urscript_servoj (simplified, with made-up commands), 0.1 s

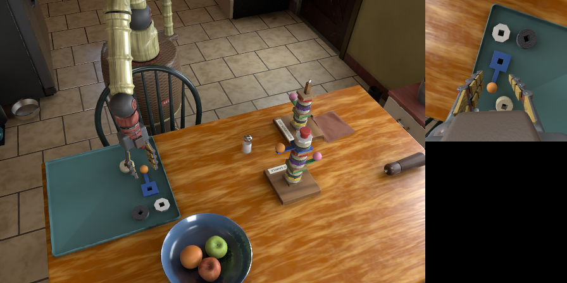R joints 35 18 41 79 14 33 -48, 571 -336 76, 20 1 -98, 3 -100 -1, 66. Torso joints 162. Base. Camera 1381 -678 1130, -53 43 -73, 63 78 1
servoj([0.6124, 0.3192, 0.7150, 1.3858, 0.2362, 0.5725, -0.8296])
rq_move(128)
set_torso([0.162])
set_base([0.000, 0.000, 0.0000])

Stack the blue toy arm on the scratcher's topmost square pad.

servoj([0.5778, 0.3942, 0.6596, 1.3297, 0.1051, 0.6404, -0.5519])
set_base([0.000, 0.000, 0.0001])
